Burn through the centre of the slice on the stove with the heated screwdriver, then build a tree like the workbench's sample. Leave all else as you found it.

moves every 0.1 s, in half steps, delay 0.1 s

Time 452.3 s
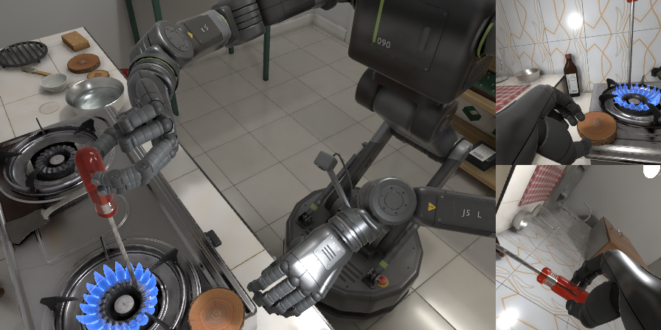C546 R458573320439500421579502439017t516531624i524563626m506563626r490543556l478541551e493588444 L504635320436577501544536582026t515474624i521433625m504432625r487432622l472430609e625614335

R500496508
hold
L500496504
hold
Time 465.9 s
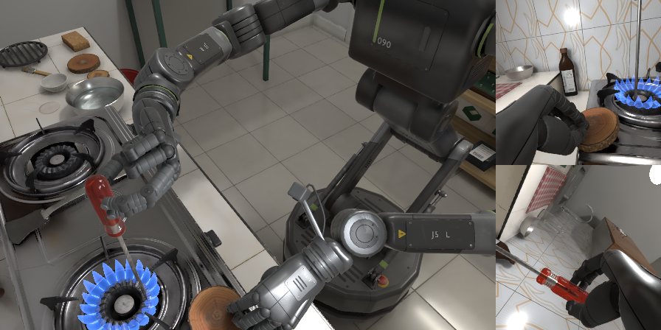C546 R458585320439503421579499439017t515531624i524563625m506563625r490543556l478541551e493595444 L495645314436577500545538581000t514457623i522449626m504450625r487449622l472447609e616619338

hold
hold
hold
hold
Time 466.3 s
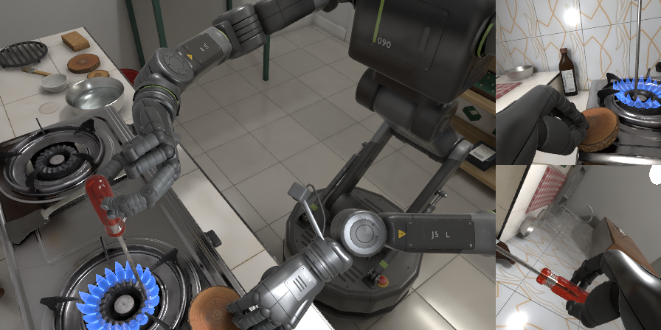C546 R458585320439503421579499439017t515531624i524563625m506563625r490543556l478541551e493595444 L495645314436577500545538581000t514457623i522449626m504450625r487449622l472447609e616619338

hold
hold
hold
hold
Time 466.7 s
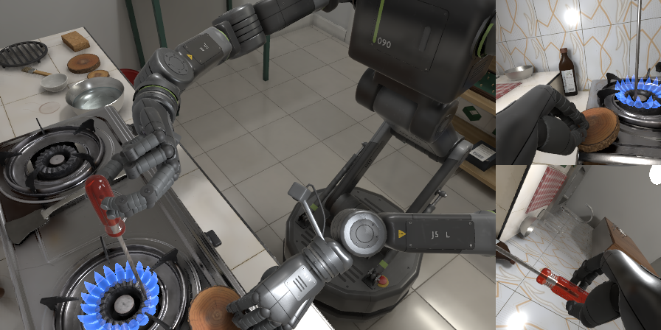C546 R458585320439503421579499439017t515531624i524563625m506563625r490543556l478541551e493595444 L495645314436577500545538581000t514457623i522449626m504450625r487449622l472447609e616619338

hold
hold
hold
hold
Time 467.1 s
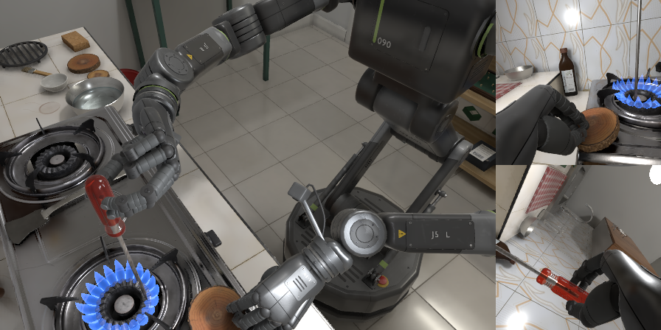C546 R458585320439503421579499439017t515531624i524563625m506563625r490543556l478541551e493595444 L495645314436577500545538581000t514457623i522449626m504450625r487449622l472447609e616619338

hold
hold
hold
hold
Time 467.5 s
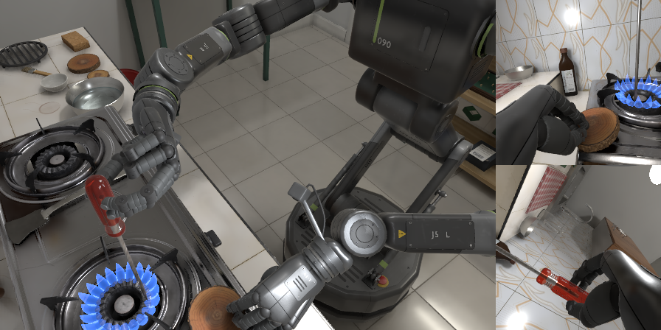C546 R458585320439503421579499439017t515531624i524563625m506563625r490543556l478541551e493595444 L495645314436577500545538581000t514457623i522449626m504450625r487449622l472447609e616619338

hold
hold
hold
hold
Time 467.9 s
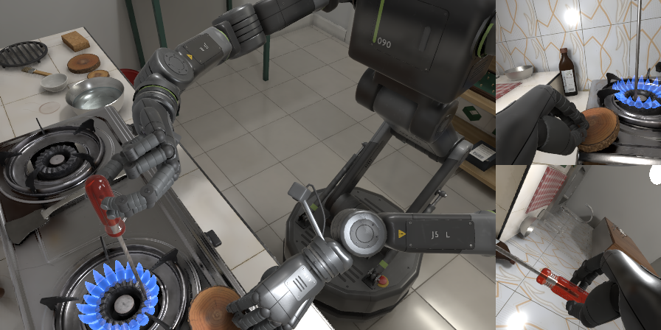C546 R458585320439503421579499439017t515531624i524563625m506563625r490543556l478541551e493595444 L495645314436577500545538581000t514457623i522449626m504450625r487449622l472447609e616619338

hold
hold
hold
hold
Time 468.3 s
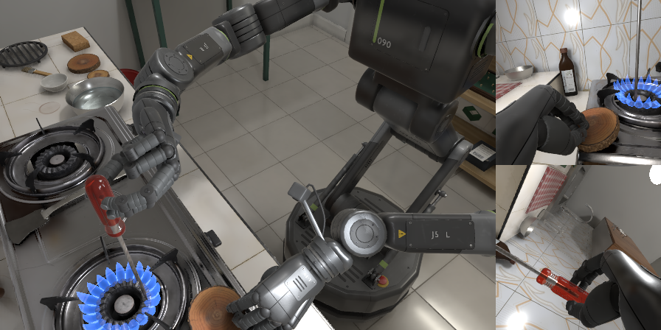C546 R458585320439503421579499439017t515531624i524563625m506563625r490543556l478541551e493595444 L495645314436577500545538581000t514457623i522449626m504450625r487449622l472447609e616619338

hold
hold
hold
hold
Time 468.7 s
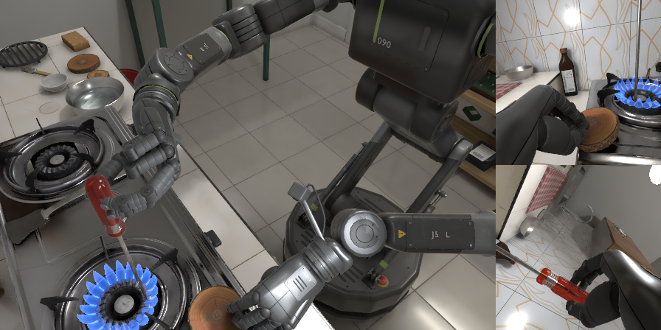C546 R458585320439503421579499439017t515531624i524563625m506563625r490543556l478541551e493595444 L495645314436577500545538581000t514457623i522449626m504450625r487449622l472447609e616619338

hold
hold
hold
hold
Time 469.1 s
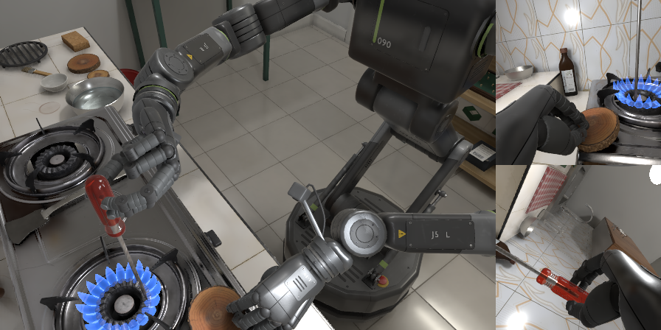C546 R458585320439503421579499439017t515531624i524563625m506563625r490543556l478541551e493595444 L495645314436577500545538581000t514457623i522449626m504450625r487449622l472447609e616619338

hold
hold
Rt502525490i497488496
hold
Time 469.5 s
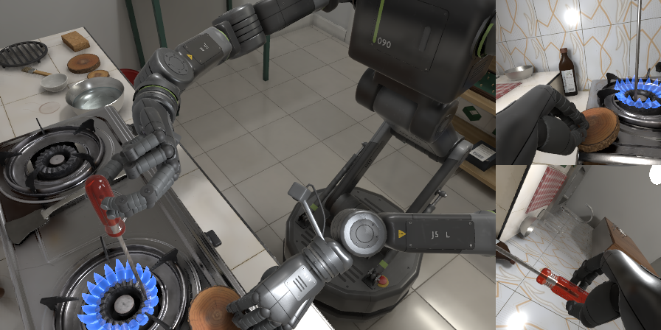C546 R458585320439503421579499439017t515531624i524563625m506563625r490543556l478541551e493595444 L495645314436577500545538581000t514457623i522449626m504450625r487449622l472447609e616619338

hold
hold
hold
hold
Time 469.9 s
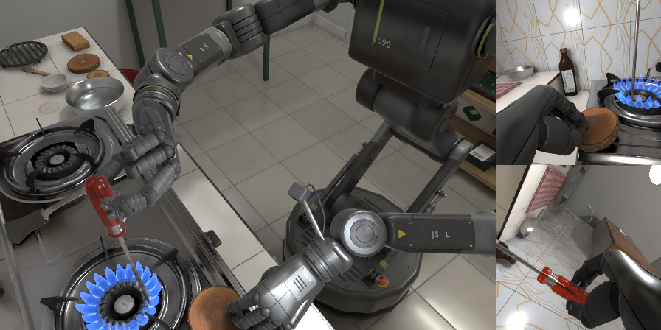C546 R458585320439503421579499439017t515531624i523563625m506563625r490543556l478541551e493595444 L495645314436577500545538581000t514457623i522449626m504450625r487449622l472447609e616619338

hold
hold
hold
hold
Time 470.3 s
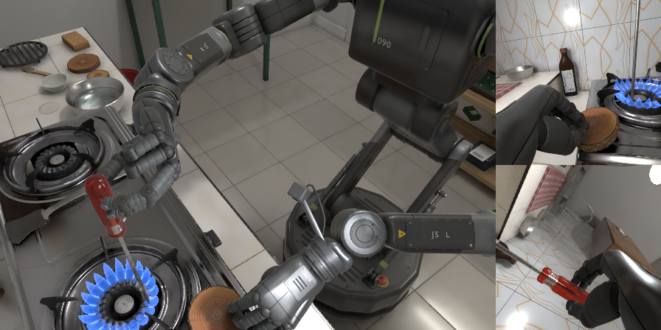C546 R458585320439503421579499439017t515531624i523563625m506563625r490543556l478541551e493595444 L495645314436577500545538581000t514457623i522449626m504450625r487449622l472447609e616619338

hold
hold
hold
hold
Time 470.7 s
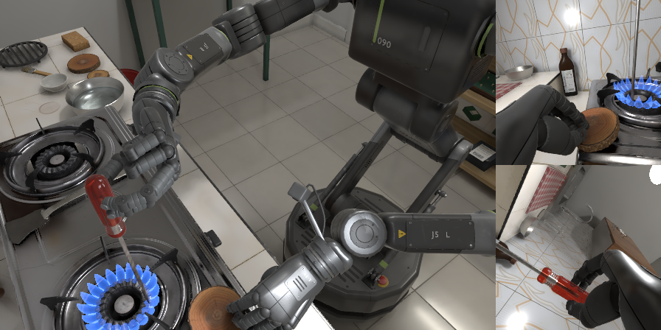C546 R458585320439503421579499439017t515531624i523563625m506563625r490543556l478541551e493595444 L495645314436577500545538581000t514457623i522449626m504450625r487449622l472447609e616619338

hold
hold
hold
hold
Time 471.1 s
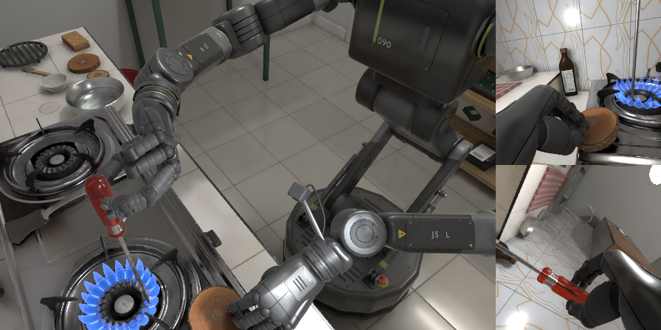C546 R458585320439503421579499439017t515531624i523563625m506563625r490543556l478541551e493595444 L495645314436577500545538581000t514457623i522449626m504450625r487449622l472447609e616619338

hold
hold
hold
hold
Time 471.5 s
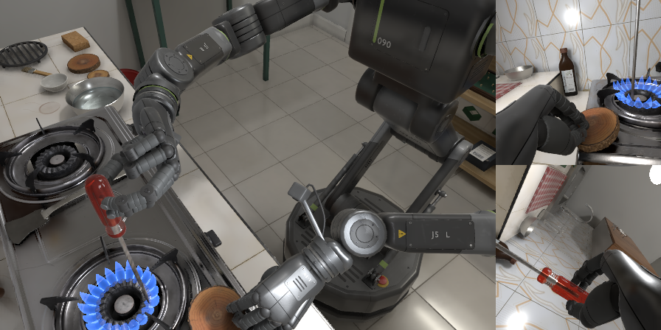C546 R458585320439503421579499439017t515531624i523563625m506563625r490543556l478541551e493595444 L495645314436577500545538581000t514457623i522449626m504450625r487449622l472447609e616619338

hold
hold
hold
hold
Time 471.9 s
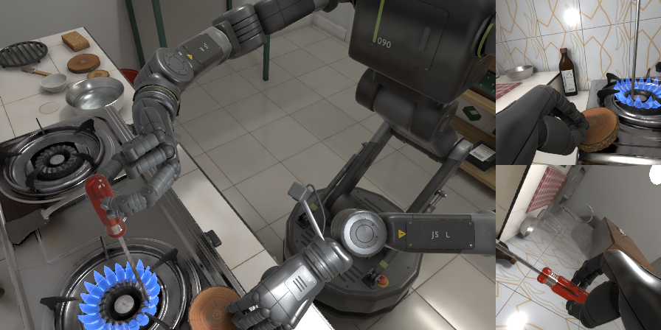C546 R458585320439503421579499439017t515531624i523563625m506563625r490543556l478541551e493595444 L495645314436577500545538581000t514457623i522449626m504450625r487449622l472447609e616619338

hold
hold
hold
hold
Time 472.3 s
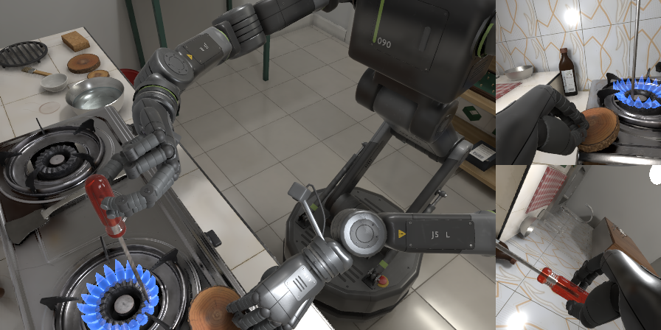C546 R458585320439503421579499439017t515531624i523563625m506563625r490543556l478541551e493595444 L495645314436577500545538581000t514457623i522449626m504450625r487449622l472447609e616619338

hold
hold
hold
hold
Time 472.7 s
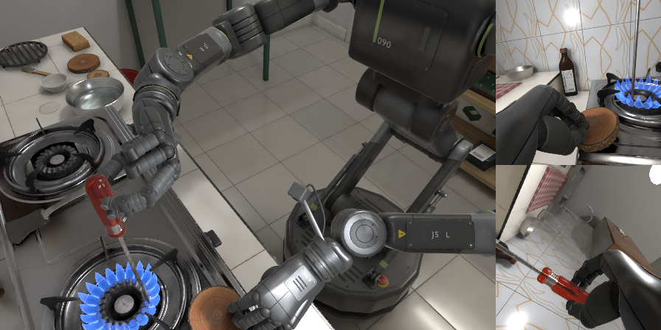C546 R458585320439503421579499439017t515531624i523563625m506563625r490543556l478541551e493595444 L495645314436577500545538581000t514457623i522449626m504450625r487449622l472447609e616619338

Rt501525491i499488496
hold
hold
hold
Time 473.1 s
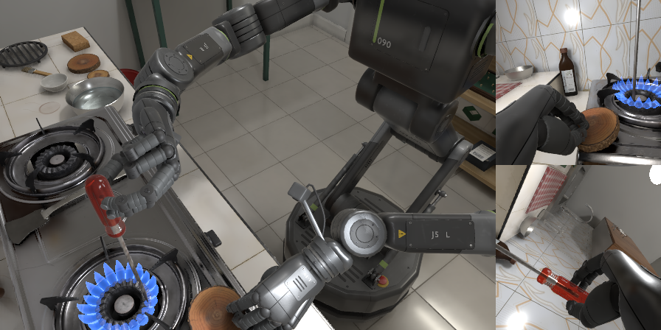C546 R458585320439503421579499439017t515531624i524563625m506563625r490543556l478541551e493595444 L495645314436577500545538581000t514457623i522449626m504450625r487449622l472447609e616619338

hold
hold
hold
hold
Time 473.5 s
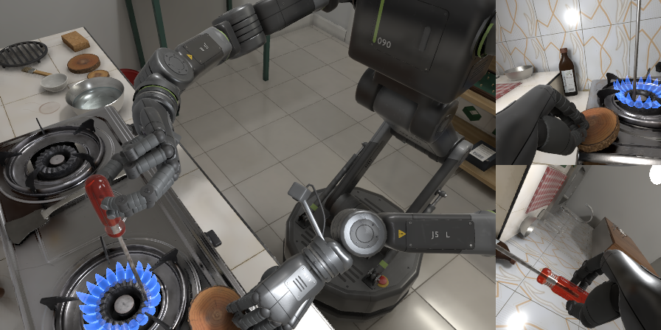C546 R458585320439503421579499439017t515531624i524563625m506563625r490543556l478541551e493595444 L495645314436577500545538581000t514457623i522449626m504450625r487449622l472447609e616619338

hold
hold
hold
hold
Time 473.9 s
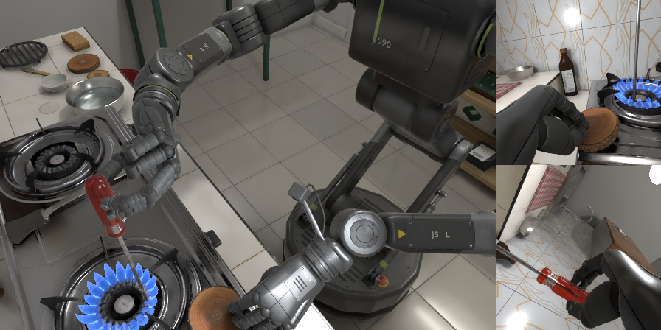C546 R458585320439503421579499439017t515531624i524563625m506563625r490543556l478541551e493595444 L495645314436577500545538581000t514457623i522449626m504450625r487449622l472447609e616619338

hold
hold
hold
hold
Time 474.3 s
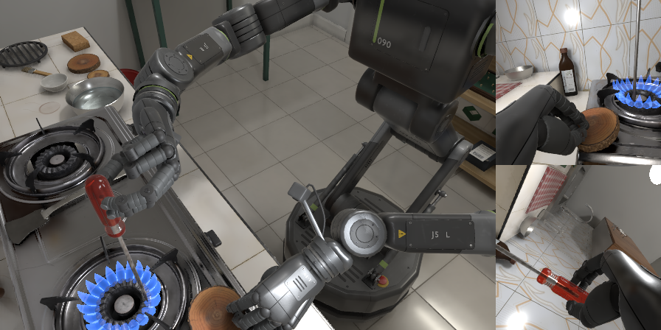C546 R458585320439503421579499439017t515531624i524563625m506563625r490543556l478541551e493595444 L495645314436577500545538581000t514457623i522449626m504450625r487449622l472447609e616619338

hold
hold
hold
hold
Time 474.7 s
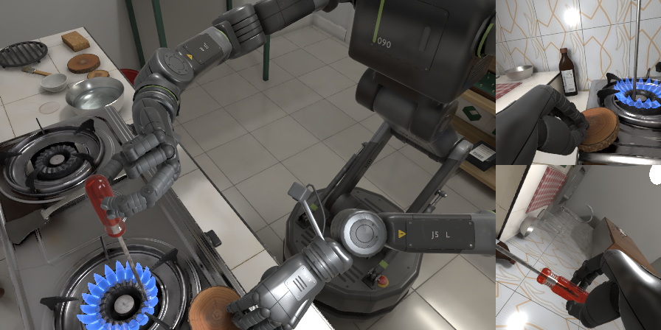C546 R458585320439503421579499439017t515531624i524563625m506563625r490543556l478541551e493595444 L495645314436577500545538581000t514457623i522449626m504450625r487449622l472447609e616619338

hold
hold
hold
hold
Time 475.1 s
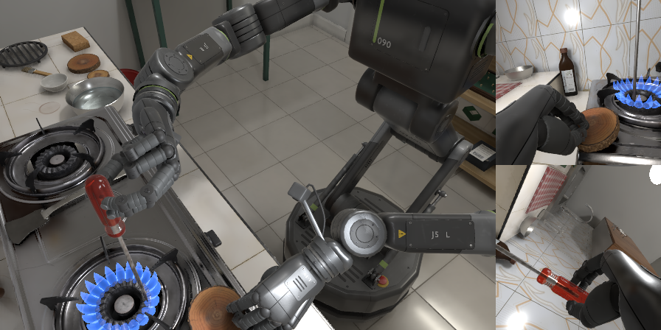C546 R458585320439503421579499439017t515531624i524563625m506563625r490543556l478541551e493595444 L495645314436577500545538581000t514457623i522449626m504450625r487449622l472447609e616619338

hold
hold
hold
Li499502500
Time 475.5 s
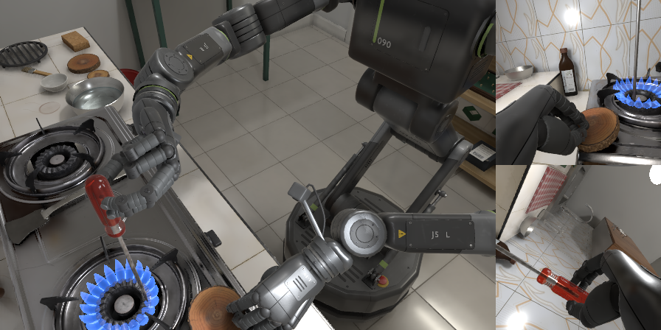C546 R458585320439503421579499439017t515531624i524563625m506563625r490543556l478541551e493595444 L495645314436577500545538581000t514457623i522449626m504450625r487449622l472447609e616619338

hold
hold
hold
hold
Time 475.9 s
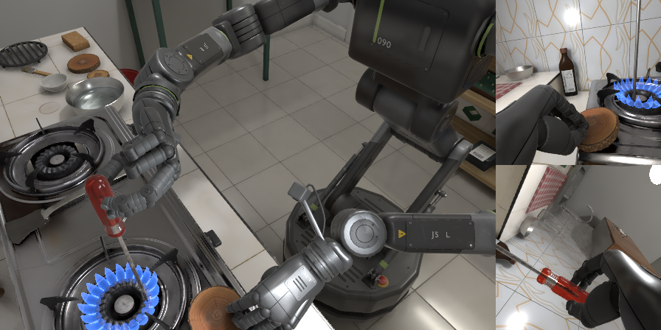C546 R458585320439503421579499439017t515531624i524563625m506563625r490543556l478541551e493595444 L495645314436577500545538581000t514457623i522449626m504450625r487449622l472447609e616619338

hold
hold
hold
hold
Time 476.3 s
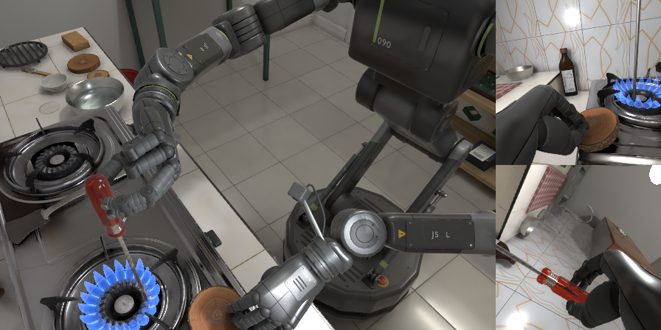C546 R458585320439503421579499439017t515531624i524563625m506563625r490543556l478541551e493595444 L495645314436577500545538581000t514457623i522449626m504450625r487449622l472447609e616619338

hold
hold
hold
hold
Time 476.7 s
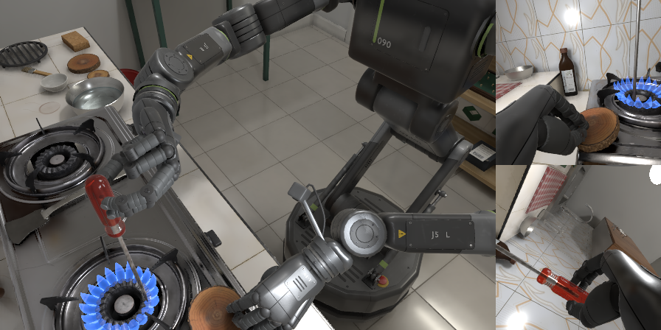C546 R458585320439503421579499439017t515531624i524563625m506563625r490543556l478541551e493595444 L495645314436577500545538581000t514457623i522449626m504450625r487449622l472447609e616619338

hold
hold
hold
hold
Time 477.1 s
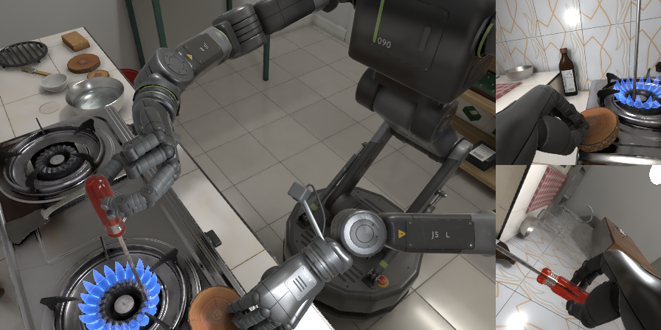C546 R458585320439503421579499439017t515531624i524563625m506563625r490543556l478541551e493595444 L495645314436577500545538581000t514457623i522449626m504450625r487449622l472447609e616619338

hold
hold
hold
hold
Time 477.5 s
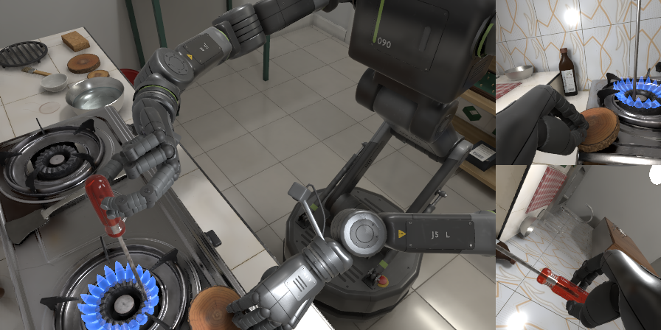C546 R458585320439503421579499439017t515531624i524563625m506563625r490543556l478541551e493595444 L495645314436577500545538581000t514457623i522449626m504450625r487449622l472447609e616619338

hold
hold
Li500502499
hold
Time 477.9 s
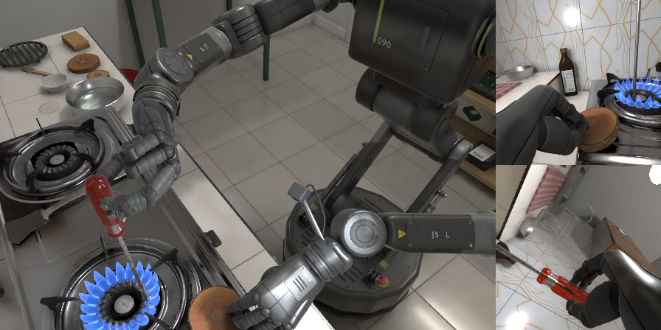C546 R458585320439503421579499439017t515531624i524563625m506563625r490543556l478541551e493595444 L495645314436577500545538581000t514457623i522449626m504450625r487449622l472447609e616619338

hold
hold
hold
hold
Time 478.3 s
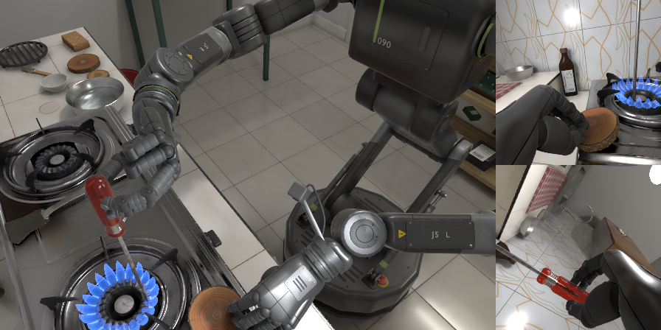C546 R458585320439503421579499439017t515531624i524563625m506563625r490543556l478541551e493595444 L495645314436577500545538581000t514457623i522449626m504450625r487449622l472447609e616619338

hold
hold
hold
hold
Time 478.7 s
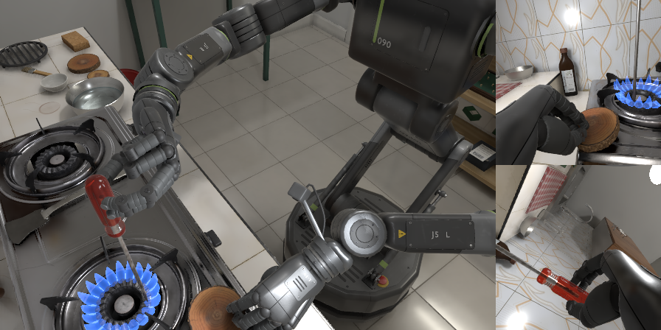C546 R458585320439503421579499439017t515531624i524563625m506563625r490543556l478541551e493595444 L495645314436577500545538581000t514457623i522449626m504450625r487449622l472447609e616619338

hold
hold
hold
hold
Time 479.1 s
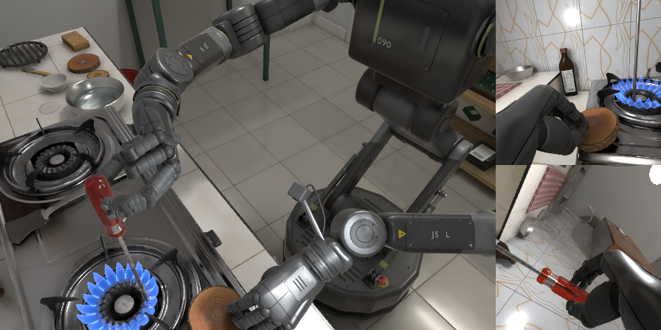C546 R458585320439503421579499439017t515531624i524563625m506563625r490543556l478541551e493595444 L495645314436577500545538581000t514457623i522449626m504450625r487449622l472447609e616619338

hold
hold
hold
hold
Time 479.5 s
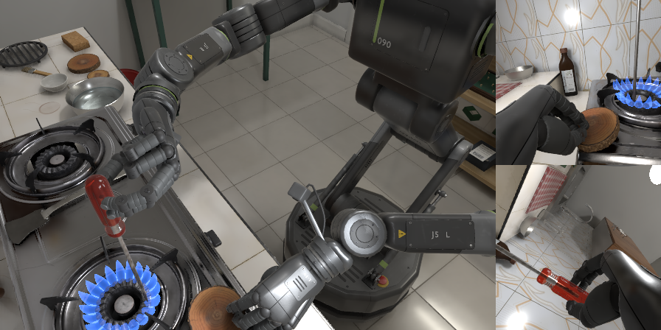C546 R458585320439503421579499439017t515531624i524563625m506563625r490543556l478541551e493595444 L495645314436577500545538581000t514457623i522449626m504450625r487449622l472447609e616619338

hold
hold
hold
hold
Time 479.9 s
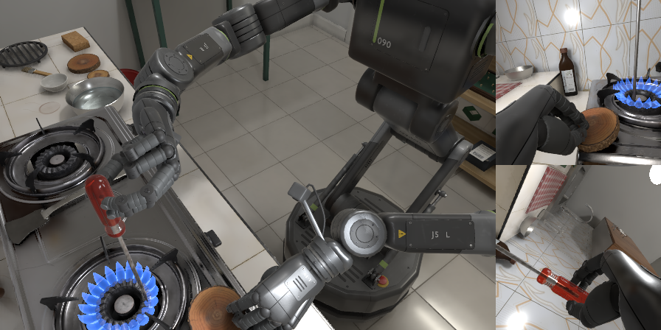C546 R458585320439503421579499439017t515531624i524563625m506563625r490543556l478541551e493595444 L495645314436577500545538581000t514457623i522449626m504450625r487449622l472447609e616619338

hold
hold
hold
hold
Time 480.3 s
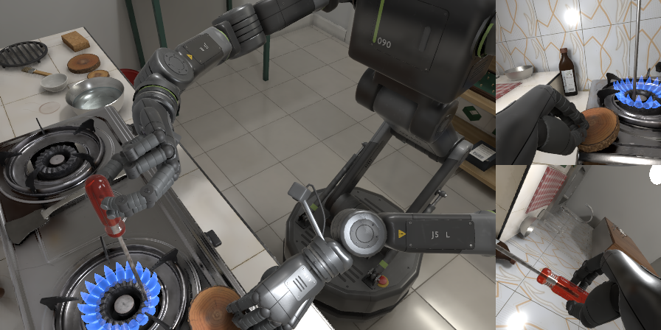C546 R458585320439503421579499439017t515531624i524563625m506563625r490543556l478541551e493595444 L495645314436577500545538581000t514457623i522449626m504450625r487449622l472447609e616619338

hold
hold
hold
hold
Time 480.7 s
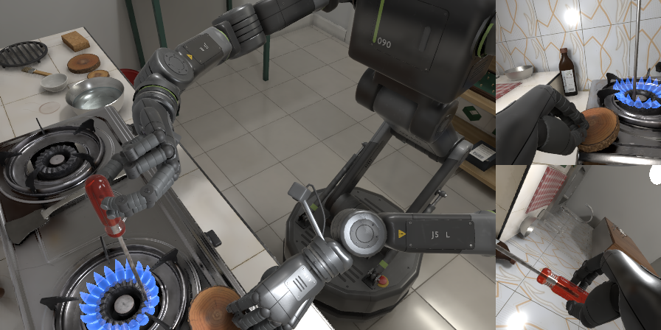C546 R458585320439503421579499439017t515531624i524563625m506563625r490543556l478541551e493595444 L495645314436577500545538581000t514457623i522449626m504450625r487449622l472447609e616619338

hold
hold
hold
hold
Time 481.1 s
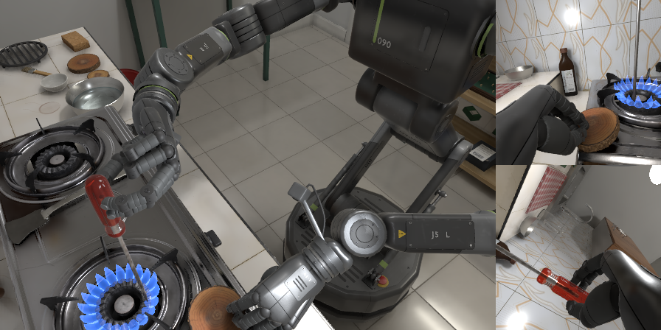C546 R458585320439503421579499439017t515531624i524563625m506563625r490543556l478541551e493595444 L495645314436577500545538581000t514457623i522449626m504450625r487449622l472447609e616619338

hold
hold
hold
hold
